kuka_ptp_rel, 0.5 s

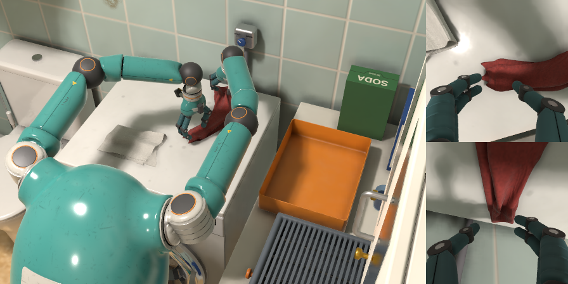R joints 118 33 -83 39 99 -61 -85, 774 -64 906, 41 24 -88, -44 90 4, 60, tips 0 -39 146, 12 38 147, -12 38 146. L joints 129 31 -92 74 -72 80 40, 543 -40 893, 1 0 -100, 89 -46 1, 52, tips 0 35 145, 12 -34 146, -12 -34 147. Torso joints 386. Base. Camera -610 -613 2181, 63 28 -72, 38 -93 -3

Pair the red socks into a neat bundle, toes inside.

R: PTP_REL {A1 5.35, A2 19.12, A3 -5.54, A4 31.01, A5 -3.29, A6 -3.59, A7 23.23}
L: PTP_REL {A1 0.03, A2 1.33, A3 0.24, A4 1.47, A5 -0.05, A6 0.19, A7 0.20}
L: GRIP(52.6)
